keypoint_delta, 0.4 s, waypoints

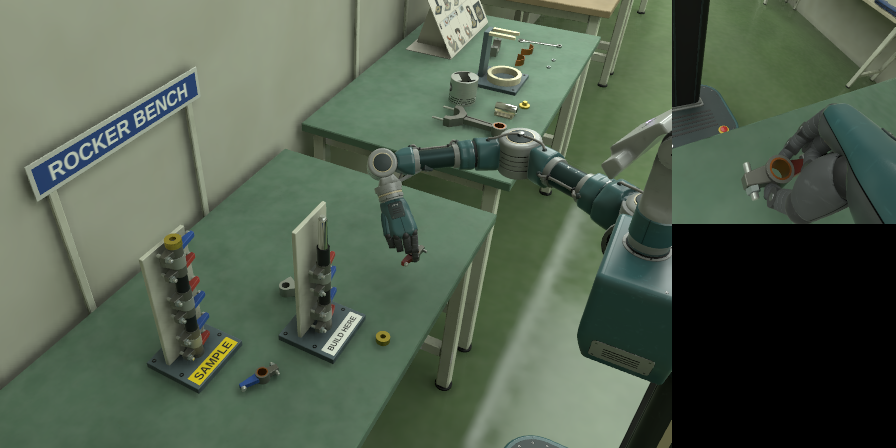R 180 1009 1147, 25 97 -8, 12 -11 -99, 13, tips 15 28 124, 15 67 125, 7 45 63, -10 42 56, -22 42 51. Base. Camera 1825, 0 63 78, 100 0 0

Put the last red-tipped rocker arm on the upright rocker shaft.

R518408509496499457473502486t502517495i503484495m500500500r500500501l500500500 B500500500
